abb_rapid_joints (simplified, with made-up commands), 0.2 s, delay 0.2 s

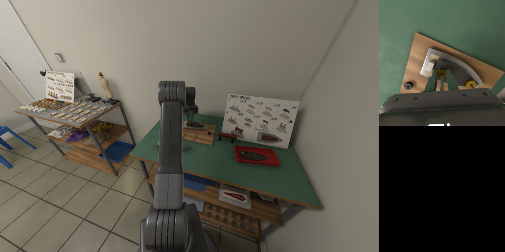R joints 17 55 48 0 77 -12, 678 -256 60, 0 0 -100, -8 -100 0, 22. Torso joints 346. Camera -84 -26 603, 77 -23 -60, -28 -96 0
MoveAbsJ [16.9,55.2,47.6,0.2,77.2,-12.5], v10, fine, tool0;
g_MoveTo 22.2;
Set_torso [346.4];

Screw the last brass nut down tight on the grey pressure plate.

MoveAbsJ [17.0,55.2,47.7,0.2,76.9,39.0], v10, fine, tool0;
g_MoveTo 0.2;
